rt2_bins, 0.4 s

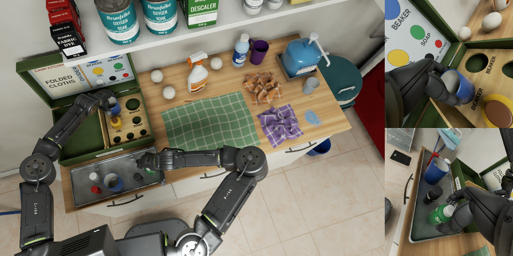R 394 -87 982, 0 0 -100, 42 91 0, 56, tips 13 5 105, 20 74 105, 5 74 105, -8 34 56, -18 33 50. L 720 50 991, 2 -1 -100, -92 39 -2, 64, tips 13 -1 106, 20 -80 107, 6 -75 106, -9 -36 47, -18 -35 42. Base. Camera 117 -214 2077, 36 -7 -93, -17 -98 1

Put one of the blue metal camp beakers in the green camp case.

0 128 128 122 127 127 128 78 128 128 128 128 128 128 128 128 128 128 128 128 128 128 128 128 128 121 128 128 128 101 128 128 128 128 128 128 128 128 128 128 128 128 128 128 128 128 128 128
